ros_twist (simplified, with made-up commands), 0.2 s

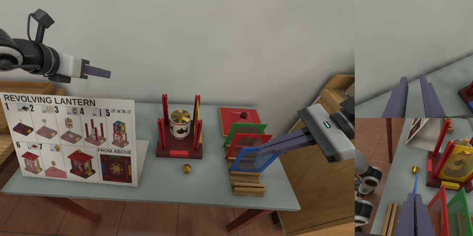R 381 -237 172, 6 72 -70, 100 -5 3, 2. L 616 254 277, 74 -28 -62, -35 -94 0, 24. Base. Head 0 47. Camera 150 0 551, 69 0 -73, 0 -100 0

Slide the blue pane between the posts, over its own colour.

right_twist: {linear: {x: -0.004, y: 0.000, z: 0.093}, angular: {x: 0.00, y: 0.00, z: 0.00}}
right_gripper: {position: 0.000}
left_twist: {linear: {x: 0.000, y: 0.000, z: 0.000}, angular: {x: 0.00, y: 0.00, z: 0.00}}
left_gripper: {position: 0.024}
cmd_vel: {linear: {x: 0.000, y: 0.000}, angular: {z: 0.00}}
head: {pan: 0.00, tilt: 0.00}
